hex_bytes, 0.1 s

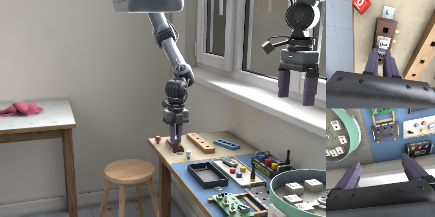R 351 209 951, 0 100 0, -31 0 95, 94. L 50 488 1420, 0 100 0, 96 0 30, 17. Base. Camera 534, 0 25 97, 100 0 0

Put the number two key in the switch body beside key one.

800800800800800800000800800804800800800A98800800800
